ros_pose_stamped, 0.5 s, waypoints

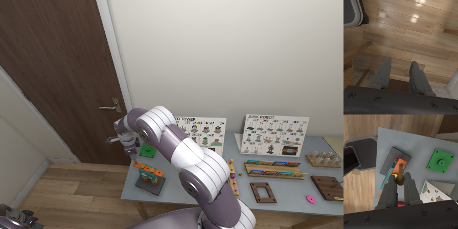R 471 47 1064, -1 0 -100, 100 0 -1, 18. L 338 549 880, -1 -1 -100, 32 95 -1, 38. Base. Head -17 43. Camera 22 -21 1739, 70 -22 -68, -29 -96 0
right_pose: {position: {x: 0.4712, y: 0.0470, z: 1.0640}, orientation: {x: -0.706, y: -0.708, z: 0.004, w: 0.003}}
right_gripper: {position: 0.0176}
left_pose: {position: {x: 0.3383, y: 0.5493, z: 0.8797}, orientation: {x: -0.163, y: -0.987, z: 0.004, w: 0.002}}
left_gripper: {position: 0.0378}
base: {forward: 0.0000, left: 0.0000, turn_left: 0.000}
head: {pan: -0.299, tilt: 0.753}

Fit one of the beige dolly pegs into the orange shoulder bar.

right_pose: {position: {x: 0.4716, y: 0.0467, z: 1.0552}, orientation: {x: -0.706, y: -0.708, z: 0.005, w: 0.003}}
right_gripper: {position: 0.0096}
left_pose: {position: {x: 0.3383, y: 0.5493, z: 0.8796}, orientation: {x: -0.163, y: -0.987, z: 0.004, w: 0.002}}
base: {forward: 0.0000, left: -0.0002, turn_left: 0.000}
head: {pan: -0.298, tilt: 0.753}
